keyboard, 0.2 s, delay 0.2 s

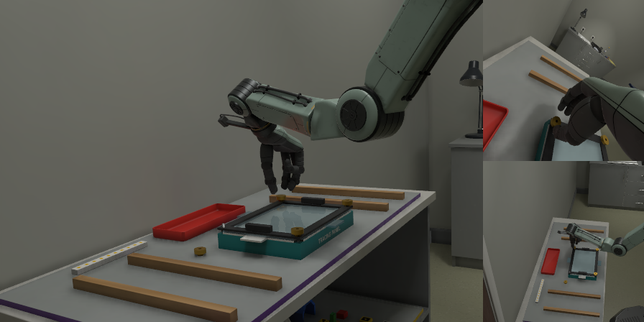R 84 269 1357, 0 100 0, 72 0 70, 33, tips 19 30 149, 31 82 150, 8 82 150, -13 48 79. Base. Camera 370, -1 15 99, 100 6 0

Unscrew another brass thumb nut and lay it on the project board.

> f10 s1 x3 thumb 0 -3 0
